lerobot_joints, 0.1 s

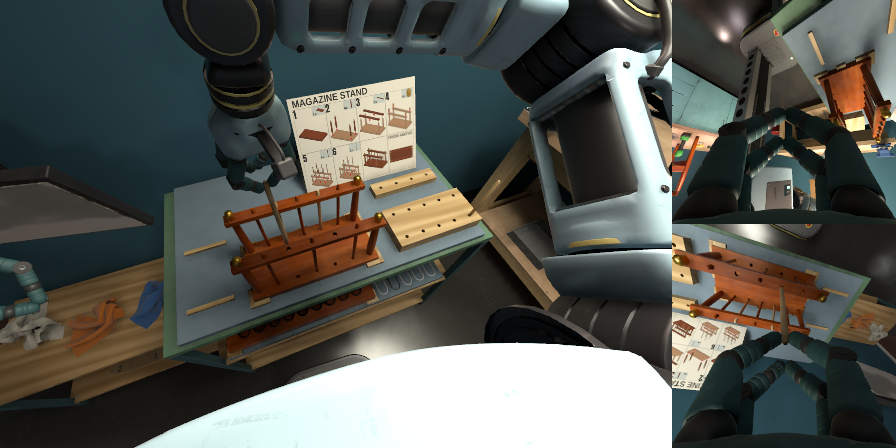R joints 112 21 -85 106 101 -90 -22, 407 16 1206, 22 10 -97, -33 94 2, 4, tips 19 -9 131, 19 12 131, -19 7 130, -19 -5 130. L joints 117 88 -117 96 -54 103 -18, 346 383 1103, -30 -53 -79, 87 -50 0, 0, tips 19 8 130, 19 -5 130, -19 -7 130, -19 6 130. Torso joints 786. Base. Head -16 57. Camera 121 -17 1473, 53 -16 -84, -28 -96 0
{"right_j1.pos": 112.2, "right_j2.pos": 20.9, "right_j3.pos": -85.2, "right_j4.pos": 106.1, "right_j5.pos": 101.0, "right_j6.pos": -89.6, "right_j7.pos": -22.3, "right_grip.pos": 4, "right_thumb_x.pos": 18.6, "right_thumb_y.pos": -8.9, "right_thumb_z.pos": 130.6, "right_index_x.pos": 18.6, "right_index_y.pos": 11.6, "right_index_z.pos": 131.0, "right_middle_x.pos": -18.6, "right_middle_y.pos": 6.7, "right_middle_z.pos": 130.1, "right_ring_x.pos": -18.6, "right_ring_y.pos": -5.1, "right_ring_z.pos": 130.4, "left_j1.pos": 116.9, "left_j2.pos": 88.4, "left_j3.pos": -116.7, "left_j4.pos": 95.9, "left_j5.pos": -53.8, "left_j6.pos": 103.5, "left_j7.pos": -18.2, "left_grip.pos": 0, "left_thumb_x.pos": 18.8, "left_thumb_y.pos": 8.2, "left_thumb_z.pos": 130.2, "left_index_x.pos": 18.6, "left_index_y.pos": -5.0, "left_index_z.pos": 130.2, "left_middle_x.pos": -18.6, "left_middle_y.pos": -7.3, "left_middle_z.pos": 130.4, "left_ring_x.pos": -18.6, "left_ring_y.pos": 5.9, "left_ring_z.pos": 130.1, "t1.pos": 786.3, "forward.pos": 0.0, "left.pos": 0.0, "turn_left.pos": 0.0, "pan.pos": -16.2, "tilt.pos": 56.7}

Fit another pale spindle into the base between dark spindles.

{"right_j1.pos": 112.0, "right_j2.pos": 20.9, "right_j3.pos": -85.4, "right_j4.pos": 106.3, "right_j5.pos": 100.7, "right_j6.pos": -89.4, "right_j7.pos": -22.2, "right_grip.pos": 0, "right_thumb_x.pos": 18.6, "right_thumb_y.pos": -2.5, "right_thumb_z.pos": 128.0, "right_index_x.pos": 18.6, "right_index_y.pos": 1.3, "right_index_z.pos": 127.1, "right_middle_x.pos": -18.6, "right_middle_y.pos": -1.2, "right_middle_z.pos": 126.4, "right_ring_x.pos": -18.6, "right_ring_y.pos": 2.8, "right_ring_z.pos": 126.6, "left_j1.pos": 116.9, "left_j2.pos": 88.3, "left_j3.pos": -116.7, "left_j4.pos": 95.9, "left_j5.pos": -53.8, "left_j6.pos": 103.5, "left_j7.pos": -18.2, "left_grip.pos": 0, "left_thumb_x.pos": 18.8, "left_thumb_y.pos": 5.9, "left_thumb_z.pos": 129.3, "left_index_x.pos": 18.6, "left_index_y.pos": -1.3, "left_index_z.pos": 129.3, "left_middle_x.pos": -18.6, "left_middle_y.pos": -4.3, "left_middle_z.pos": 129.0, "left_ring_x.pos": -18.6, "left_ring_y.pos": 2.8, "left_ring_z.pos": 128.6, "t1.pos": 786.2, "forward.pos": 0.0, "left.pos": 0.1, "turn_left.pos": 0.0, "pan.pos": -16.2, "tilt.pos": 56.7}
